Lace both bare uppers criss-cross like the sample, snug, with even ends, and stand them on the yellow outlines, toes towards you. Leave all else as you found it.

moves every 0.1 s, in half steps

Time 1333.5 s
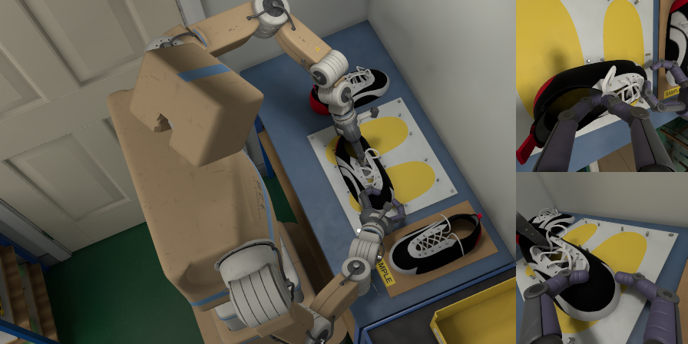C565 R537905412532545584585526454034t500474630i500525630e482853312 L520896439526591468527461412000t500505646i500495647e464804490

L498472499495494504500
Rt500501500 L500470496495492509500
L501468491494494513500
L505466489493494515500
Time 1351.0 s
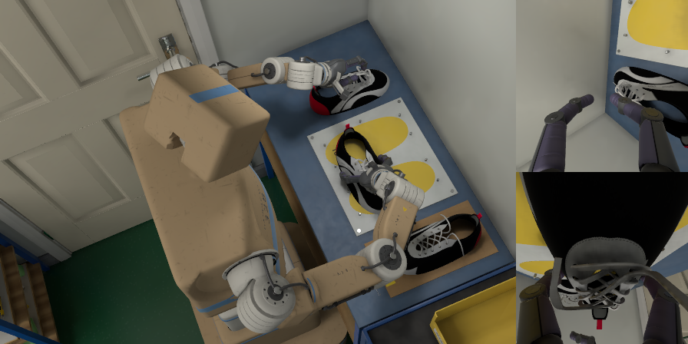C565 R522907435473575561408500460098t500443646i500558647e523835343 L520871490563565542443576468024t500520646i500480646e425862481

Rt500507500i500495500
Rt500496501i500495501
Rt500502502i500486502
Rt500508502i500478501
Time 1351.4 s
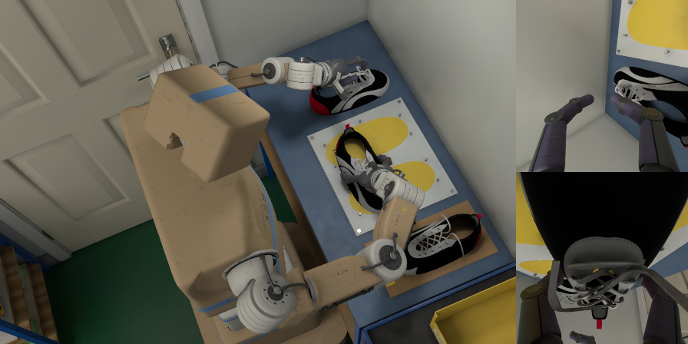C565 R521907435473574561408500460097t500442647i500555647e523835343 L520871490563565542443576468024t500520646i500480646e425862481

Rt500512501
Rt500515500i500478499
Rt500515500
hold
Ri500477499
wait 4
R499474497
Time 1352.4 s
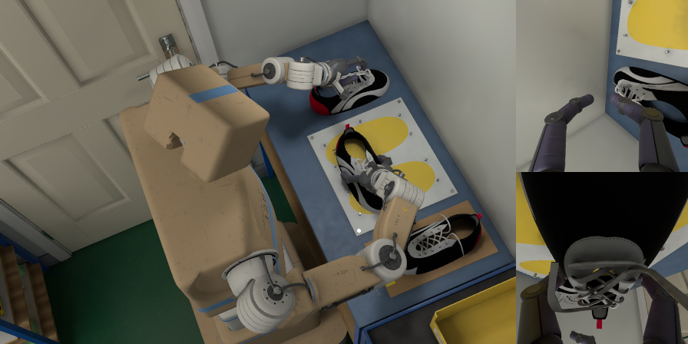C565 R522907435473575561408500460094t500443647i500554647e523835343 L520871490563565542443576468024t500520646i500480646e425862481

R502452497500504500500
R515444491500526500500
R527454483500552500500
R534468479503568499500
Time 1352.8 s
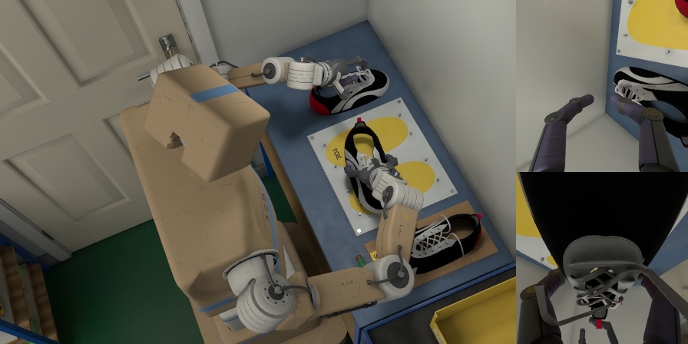C565 R526897433489575565401500484094t500443647i500554647e526836335 L520871490563565542443576468024t500520646i500480646e425862481

R533480480503574499500t500516500i500475499
R531492484502576501500
R530500486500580500500 L498498499
R529500483500580500500
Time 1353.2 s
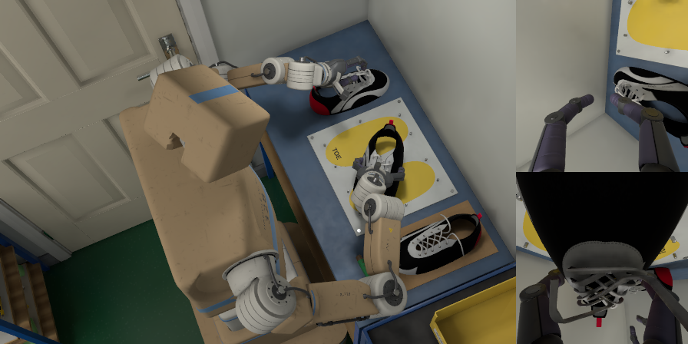C565 R534897429525575562407500538094t500443646i500554647e523844328 L520871490563565542443576468024t500520646i500480646e425862481

R528498482500580500500
R529498480500578500500
R530502481499576497500
R534512479499574497500
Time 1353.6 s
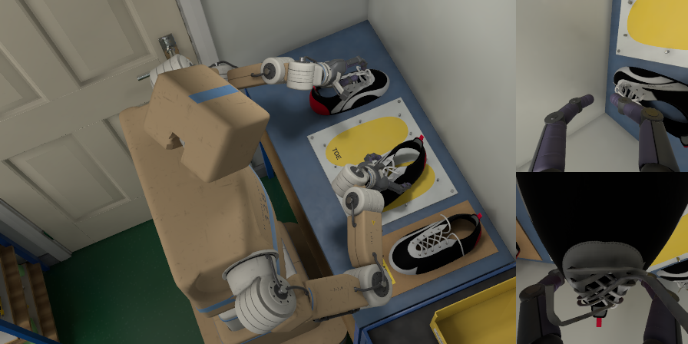C565 R541897425554574540441500581094t500443646i500554647e516849334 L520871490563565542443576468024t500520646i500480646e425862481

R531522479498564499500
R521528485500540500500
R507526493
R500514496
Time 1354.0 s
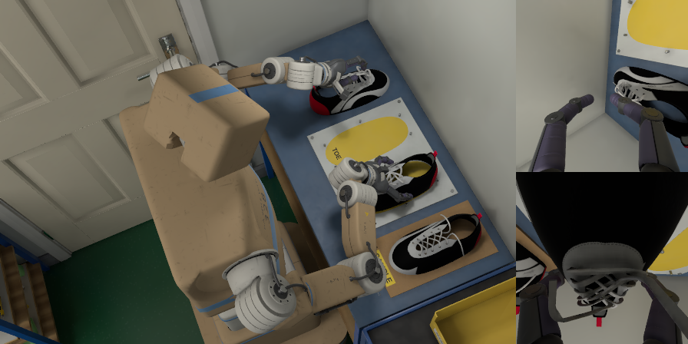C565 R545903422562575525462500593094t500443646i500554647e513849341 L520871490563565542443576468024t500520646i500480646e425862481

R499504497
hold
hold
hold
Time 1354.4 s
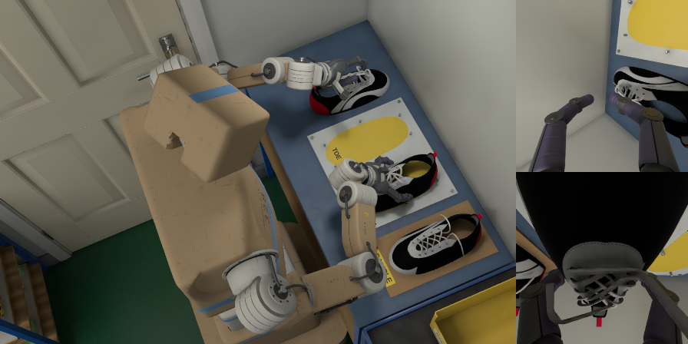C565 R545903422562574526462500592094t500443646i500554647e513849341 L520871490563565542443576468024t500520646i500480646e425862481

hold
hold
hold
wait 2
R497498501
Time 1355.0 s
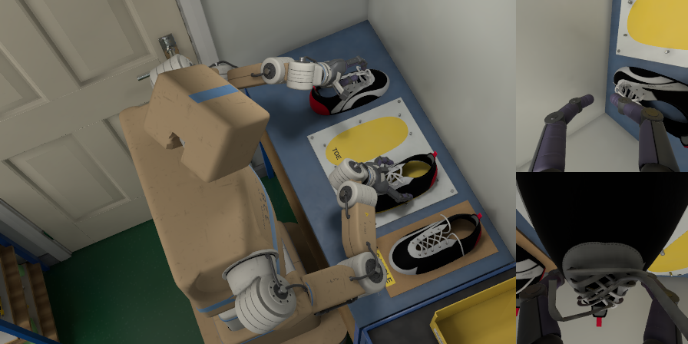C565 R545903422562574526462500592094t500443646i500554647e513849341 L520871490563565542443576468024t500520646i500480646e425862481

R497502505
R498504503
R498508499
R499508497
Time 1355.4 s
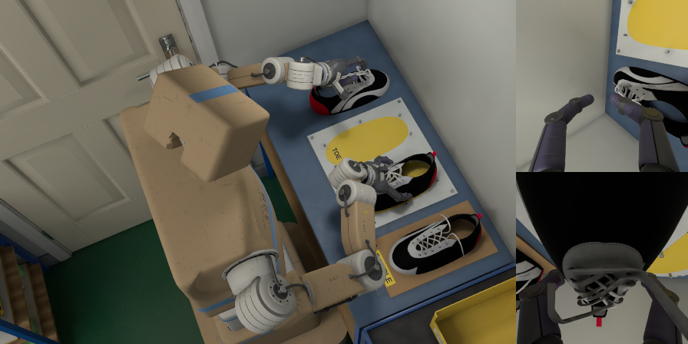C565 R545905423562574526462500592094t500443646i500554647e513849342 L520871490563565542443576468024t500520646i500480646e425862481

R498508499
R498508499
R498508496
R498508496
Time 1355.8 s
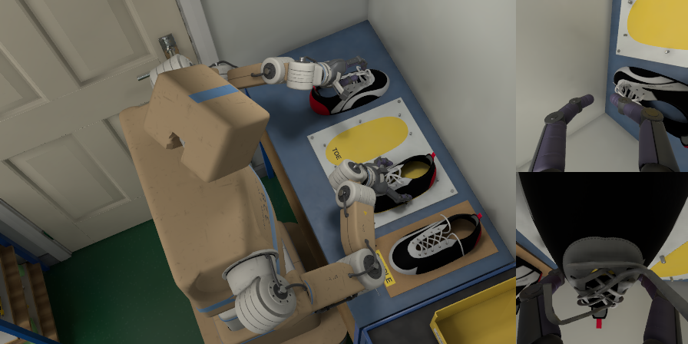C565 R545907423562574526462500592094t500443646i500554647e512849342 L520871490563565542443576468024t500520646i500480646e425862481

R499508497
R499496497
hold
hold
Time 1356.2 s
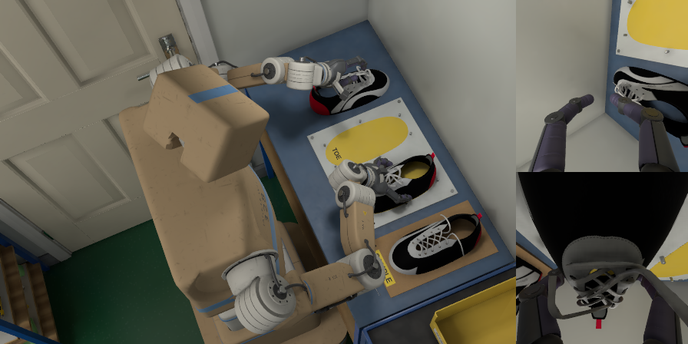C565 R545907423562574526462500592094t500443646i500553646e512849342 L520871490563565542443576468024t500520646i500480646e425862481

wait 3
Rt500509501i500487501
Rt500501500i500499500
Rt500498500i500502500
Rt500496500i500504500
Rt500492500i500509500
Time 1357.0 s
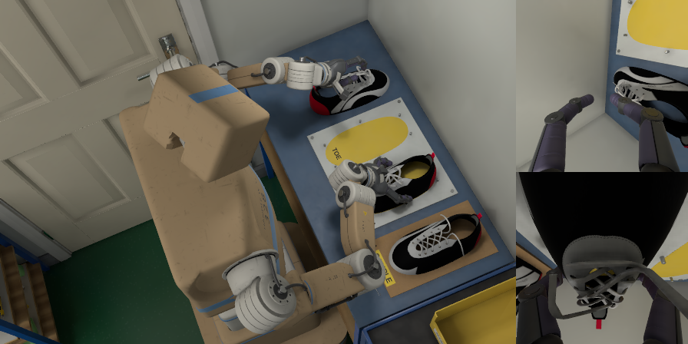C565 R545907423562574526462500592101t500439646i500557647e512849342 L520871490563565542443576468024t500520646i500480646e425862481

Rt500492500i500510500
Rt500496500i500507500
hold
Rt500501500
Rt500501500
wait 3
R498496496
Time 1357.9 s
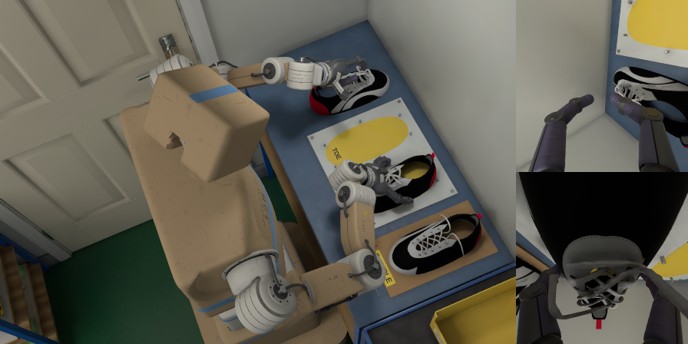C565 R545907423562574526462500592115t500434646i500565647e512849342 L520871490563565542443576468024t500520646i500480646e425862481

R493486496
R486468492
R480452487
R473444486
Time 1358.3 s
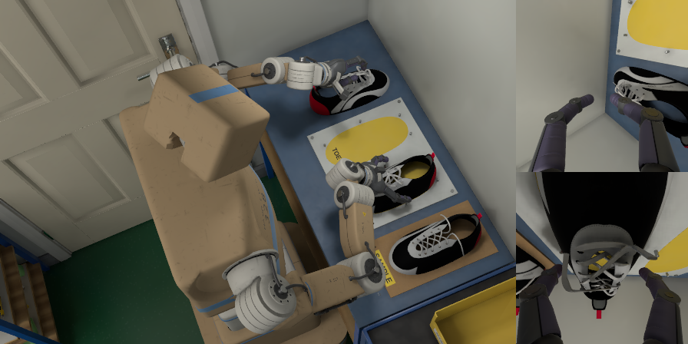C565 R542902422561575526461500592115t500434646i500565647e512850340 L520871490563565542443576468024t500520646i500480646e425862481

R478450486
R486472492
R496490495499502497500
hold
